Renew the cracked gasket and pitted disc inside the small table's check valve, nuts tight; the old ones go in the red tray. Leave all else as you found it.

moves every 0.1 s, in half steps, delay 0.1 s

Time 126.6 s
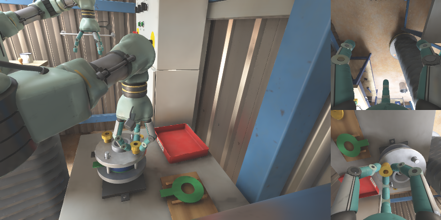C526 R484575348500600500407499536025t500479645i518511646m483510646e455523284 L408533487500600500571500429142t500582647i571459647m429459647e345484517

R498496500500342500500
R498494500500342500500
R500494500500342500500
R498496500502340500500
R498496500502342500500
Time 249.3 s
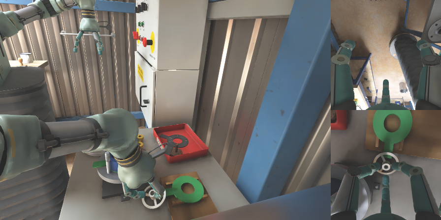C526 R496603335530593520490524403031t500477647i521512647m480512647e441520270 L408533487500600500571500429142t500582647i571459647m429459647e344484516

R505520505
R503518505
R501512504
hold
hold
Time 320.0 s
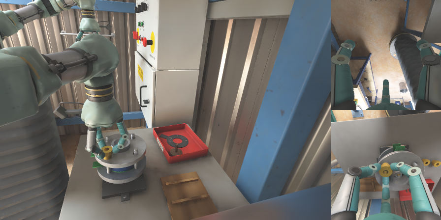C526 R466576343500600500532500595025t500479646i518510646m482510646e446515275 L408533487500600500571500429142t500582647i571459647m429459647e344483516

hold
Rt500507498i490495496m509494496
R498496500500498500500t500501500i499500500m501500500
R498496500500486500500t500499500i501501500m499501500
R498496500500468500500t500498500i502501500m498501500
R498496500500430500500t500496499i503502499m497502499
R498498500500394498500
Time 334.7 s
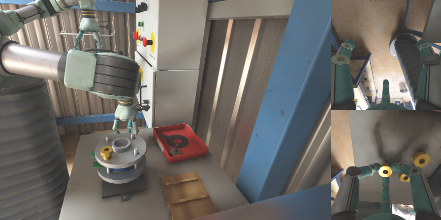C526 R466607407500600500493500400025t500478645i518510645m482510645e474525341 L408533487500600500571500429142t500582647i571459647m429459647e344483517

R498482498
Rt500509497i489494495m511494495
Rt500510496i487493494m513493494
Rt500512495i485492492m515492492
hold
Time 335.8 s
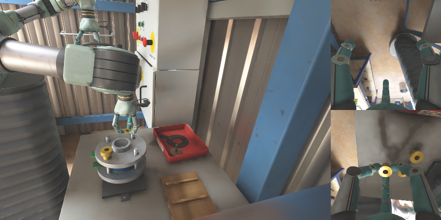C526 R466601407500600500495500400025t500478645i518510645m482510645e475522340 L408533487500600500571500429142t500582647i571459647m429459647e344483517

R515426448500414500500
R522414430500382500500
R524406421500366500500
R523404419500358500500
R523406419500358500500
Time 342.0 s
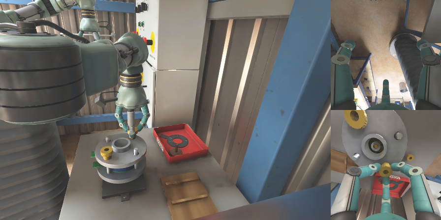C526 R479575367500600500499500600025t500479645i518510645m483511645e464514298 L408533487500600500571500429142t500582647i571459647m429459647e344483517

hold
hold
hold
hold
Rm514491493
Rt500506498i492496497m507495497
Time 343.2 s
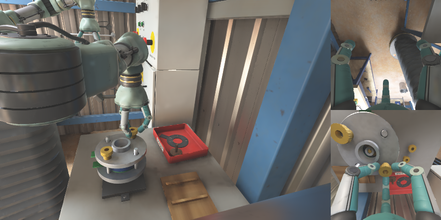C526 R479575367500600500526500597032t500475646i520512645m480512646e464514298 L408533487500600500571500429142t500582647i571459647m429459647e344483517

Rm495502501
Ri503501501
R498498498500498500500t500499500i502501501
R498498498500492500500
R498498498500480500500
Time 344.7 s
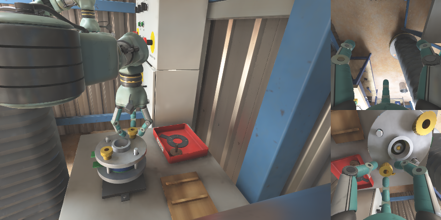C526 R479575367500600500404500529044t500470646i526515647m474515646e464510298 L408533487500600500571500429142t500582647i571459647m429459647e344483517

R496496501500338500500
R496496501500338500500
R498496500500338500500
R498496498500338500500
R498496498502338500500
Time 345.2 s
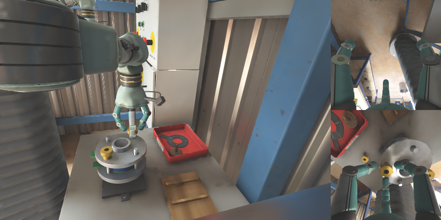C526 R479575367500600500432500426044t500470646i526515647m474515646e464505299 L408533487500600500571500429142t500582647i571459647m429459647e344483517

R498498498502338500500
R498498498500338500500
R498496500500338500500e502478510
R498496500500338500500
R498496500500338500500
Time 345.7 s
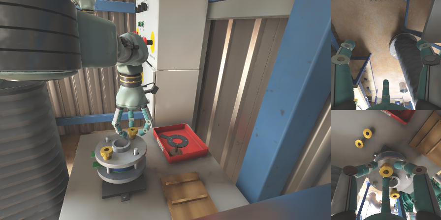C526 R479575367500600500537500407044t500470646i526515647m474515646e464502299 L408533487500600500571500429142t500582647i571459647m429459647e344483517

R498498500500338500500
R498496498500338500500
R498496498500338500500
R496496499500338500500e500476510
R496498501500364500500
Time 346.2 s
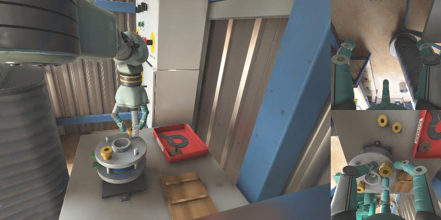C526 R479574367500600500600500493044t500470646i526515647m474515646e464499300 L408533487500600500571500429142t500582647i571459647m429459647e344483517

R498498500500412500500
hold
hold
hold
hold
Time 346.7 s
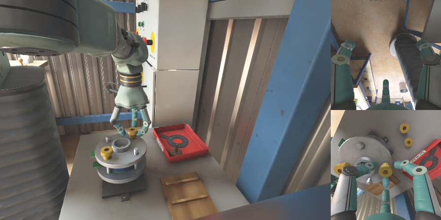C526 R479575367500600500586500551044t500470646i526515647m474515646e464496301 L408533487500600500571500429142t500582647i571459647m429459647e344483516

Rt500504500i496498500m503498500
Rt500511500i490494500m510495500
Rt500503499i495497498m504498499
Rt500502500i498499500m501499500
Rt500501500i499499500m501499500
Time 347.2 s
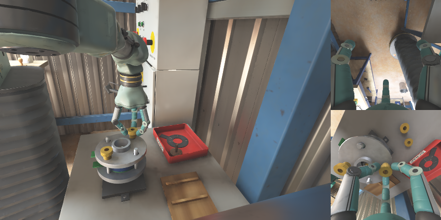C526 R479575367500600500586500551031t500476646i520511646m479512646e464496301 L408533487500600500571500429142t500582647i571459647m429459647e344483516

Rt500507498i492495497m508495497
Rt500512496i485491493m515491494
Rt500515493i481489490m519489490
hold
Rt500514494i483490491
R498496500500504500500
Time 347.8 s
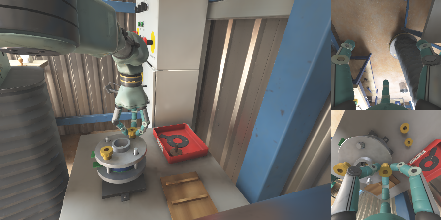C526 R479575367500600500586500551026t500479646i517510646m481510646e464496301 L408533487500600500571500429142t500582647i571459647m429459647e344483516

R498496500500514500500
R498496500500532500500
R498496500500572500500
R496496501500612500500t500511495i485493493m514491493
R496496501500642498500t500509497i488495495m511493495
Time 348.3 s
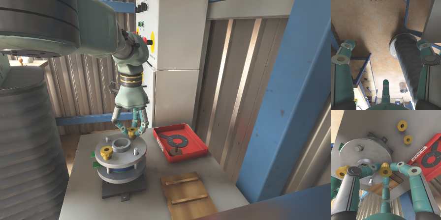C526 R479575367500600500593501537026t500479646i518509646m482511646e464497301 L408533487500600500571500429142t500582647i571459647m429459647e344483516

R496496501500654498500
R496496501500660500500t500510496i487494494m512492494
R496496501500662500500t500511495i486493493m513490493
R496496501500662500500i485492492m514490492e502512498
R496496501500662498500t500512494i483491491m516488491
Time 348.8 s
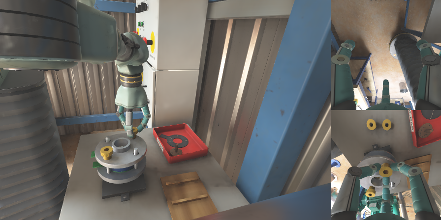C526 R479575367500600500579500439026t500479646i518510646m482511646e464501299 L408533487500600500571500429142t500582647i571459647m429459647e344483516

R496496501500662498500t500513494i482491490m517488490
R496496501500662500500
R496496501500662500500
R496496501500662500500
R496496501500662500500
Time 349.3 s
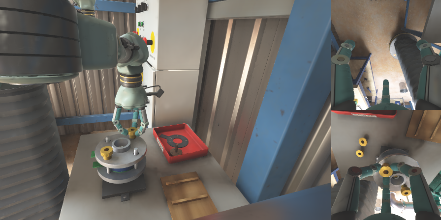C526 R479575367500600500480500402026t500479646i518510646m482511646e464504299 L408533487500600500571500429142t500582647i571459647m429459647e344483516

R496496501500662500500e502512502
R496496501500662500500
R497496503500664500500i481491490m515487491
R497496503500664500500
R498496502500662500500
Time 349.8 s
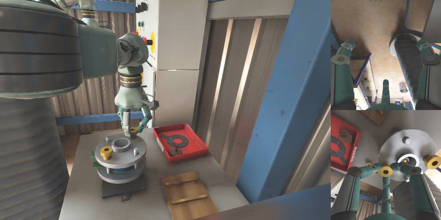C526 R479575367500600500403500476026t500479646i518510646m482511646e464507298 L408533487500600500571500429142t500582647i571459647m429459647e344483516

R498496502500662500500
R498496502500662500500
R498496502500662500500e503516505
R498496500500662500500
R498496500500662500500
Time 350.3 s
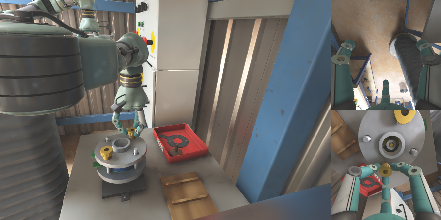C526 R479575367500600500436500577026t500479646i518510646m482510646e464512298 L408533487500600500571500429142t500582647i571459647m429459647e344483516

R498496500500656500500
R498496500500614500500
hold
R498496500500526500500t500511495i484494493m513490493
Rt500509496i487496494m510492494
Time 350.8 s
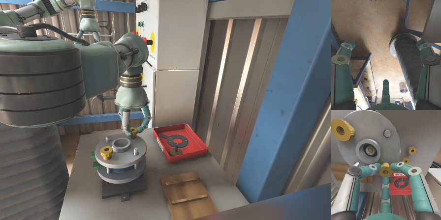C526 R479575367500600500522500598026t500479646i518510646m482510646e464515298 L408533487500600500571500429142t500582647i571459647m429459647e344483517

hold
hold
Rt500505498i494497497m506496497
R498496500500496500500t500501500i500499500m501500500
R498496500500486500500t500499500i501501500m499501500
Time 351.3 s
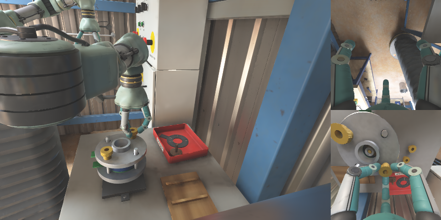C526 R479575367500600500526500597027t500478646i518510646m481510646e464515298 L408533487500600500571500429142t500582647i571459647m429459647e344483517

R498496500500468500500t500497500i502501500m498501500
R498496500500428500500t500497500i502502500m497501500
R498496500500388500500m498501500e503480505 Le504500499
R496496499500358500500
R496498499500344498500t500499500i502501500m499501500
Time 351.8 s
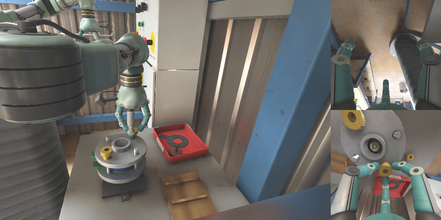C526 R479575367499600500483500599034t500474646i521512646m478512646e464514298 L408533487500600500571500429142t500582647i571459647m429459647e344483517

R496498499500340500500i502501500m499501500
R498498498500338500500t500499500i502501500
R498496500500338500500
R498496500500338500500t500499500m499501500e501476504
R498496500502338500500
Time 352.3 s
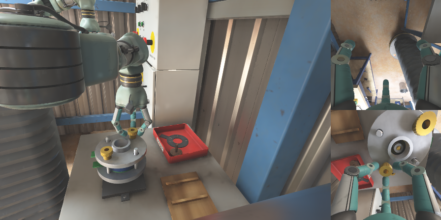C526 R479575367500600500404500529037t500473646i523513646m477513646e464510298 L408533487500600500571500429142t500582647i571459647m429459647e344483516

R498498500502338500500
R498496498500338500500
R498496498500338500500
R498498498500338500500
R498498500500338500500e504480507
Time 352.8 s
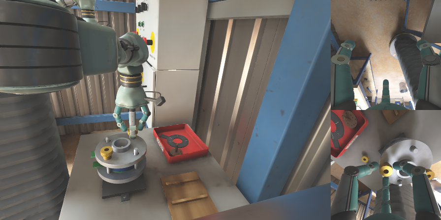C526 R479575367500600500432500426038t500472646i523513646m476514646e464506298 L408533487500600500571500429142t500582647i571459647m429459647e344484516

R496498501500338500500
R496496501502338500500
R496498501502338500500
R498498498502338500500
R498498498500338500500e503480512
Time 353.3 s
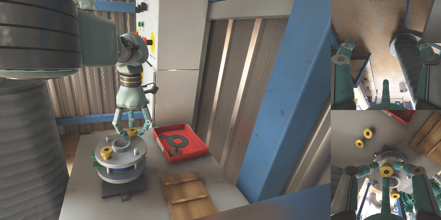C526 R479575367500600500537500407038t500472646i523513646m476514646e464503299 L408533487500600500571500429142t500582647i571459647m429459647e344483517

R498496498500338500500
R498496500500338500500
R498496500500338500500
R498498500500338500500
R498498500500346500500
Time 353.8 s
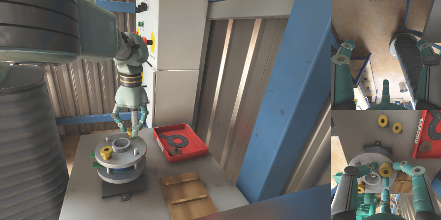C526 R479575367500600500600500493038t500472646i523513646m476514646e464499300 L408533487500600500571500429142t500582647i571459647m429459647e344483517

R498498498500388500500
R498496498500436500500
hold
hold
hold
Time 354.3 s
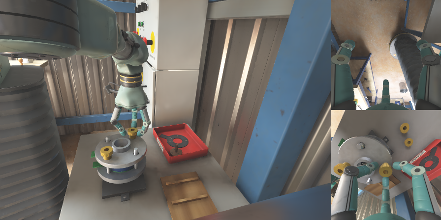C526 R479575367500600500586500551038t500472646i523513646m476514646e464497300 L408533487500600500571500429142t500582647i571459647m429459647e344483517

hold
R498498500502502500500t500505500i496498500m506496500
R498498500502506500500m508496500e501494506
R498498500500514500500i496498500m504498500e501492506
R498496500500532500500t500505500i496498500m500501500
R498496500500570500500t500501500i498499500m501499500
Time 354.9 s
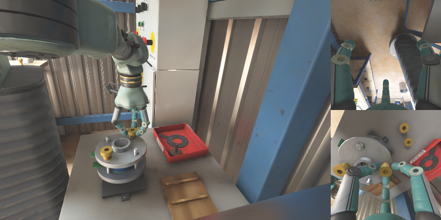C526 R479575367500600500587500549030t500477647i520512646m480511647e464497300 L408533487500600500571500429142t500582647i571459647m429459647e344483517

R498496500500612500500t500505498i494496497m508495497
R498498498500642500500t500509496i489494495m513491494
R498498498500656500500t500511495i488494493m514489492
R496498499500660500500i488495495m513489493
R496496501500660500500i488494494m513488493
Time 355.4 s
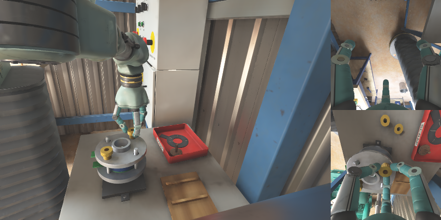C526 R479575367500600500598500479026t500478646i518510646m482513646e464499300 L408533487500600500571500429142t500582647i571459647m429459647e344483516

R496496501500662500500t500512495i486493493m515487491
R496496501500662500500t500513494i484492492m517486490e503510503
R496496501500662500500i483492491m518485489
R494496501500662500500m517485489
R497496503500662500500t500513494
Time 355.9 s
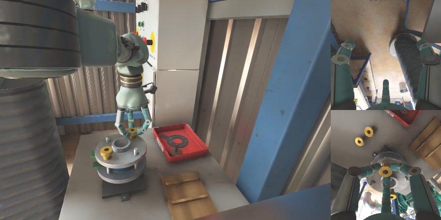C526 R479575367500600500524500403026t500479646i517510646m482512646e464502299 L408533487500600500571500429142t500582647i571459647m429459647e344483516

R497496503500662500500
R497496503500662500500
R497496503500662500500
R497496503500662500500i483493491m516484490
R497496503500664500500e503514503
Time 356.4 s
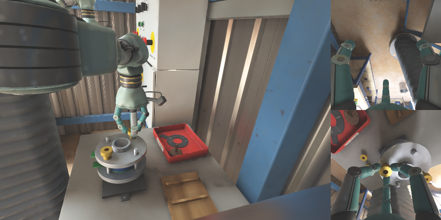C526 R479575366500600500423500436026t500479646i517510646m483512646e464506298 L408533487500600500571500429142t500582647i571459647m429459647e344483516

R497496503500664500500
R498496502500662500500
R498496502500662500500
R498496502500662500500
R498496502500662500500
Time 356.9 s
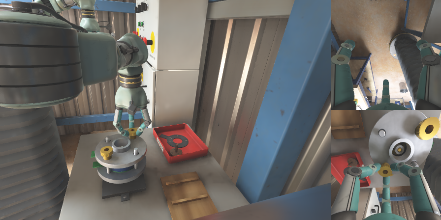C526 R479575367500600500409500542026t500478646i517510645m482511646e464510298 L408533487500600500571500429142t500582647i571459647m429459647e344483516

R500496502500662500500
R500496502500662500500e503514505
R500496500500654500500
R500496500500614500500
Rt500514493i483494492m516484489
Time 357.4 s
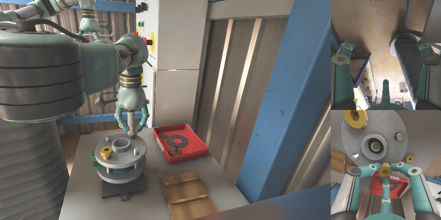C526 R479575367500600500498500600026t500478646i517510645m482511646e464514298 L408533487500600500571500429142t500582647i571459647m429459647e344483516

hold
hold
hold
hold
Rt500507497i492497496m509492495
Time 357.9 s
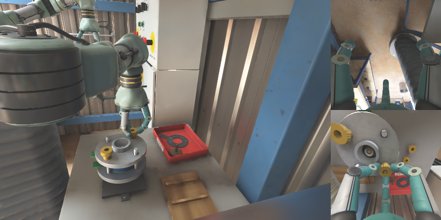C526 R479575367500600500526500597026t500478646i517510645m482511646e464515298 L408533487500600500571500429142t500582647i571459647m429459647e344483516

R498496500500496500500t500501500i499500500m501500500
R498496498500486500500t500499500i501501500m499501500
R498496498500468500500t500497500i502501500m497501500
R498496498500428500500i502502500
R498496500500386500500t500498500
R498498500500358498500t500500499
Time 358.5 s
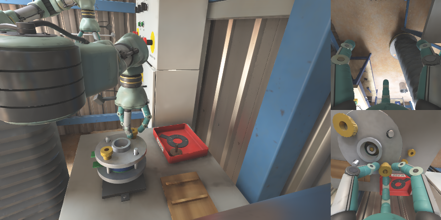C526 R479575367500600500503500600032t500475646i520512646m479512646e464514298 L408533487500600500571500429142t500582647i571459647m429459647e344483516

R498498500500344498500t500499500i502501500m498501500
R496498499500340500500i503501500e503476505 Le504500499
R496496499500338500500m498501500
R498496500500338500500
R498496500500338500500
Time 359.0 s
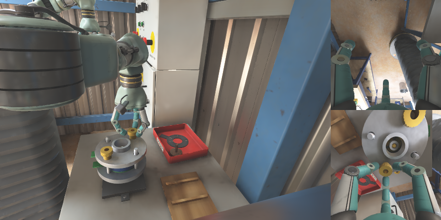C526 R479575367500600500413500550037t500474646i522513646m477513646e464510298 L408533487500600500571500429142t500582647i571459647m429459647e344483516

R498498500500338500500t500499500i501500500
R498498498500338500500
R498496500500338500500
R498496498500338500500e502476508
R498496500502338500500
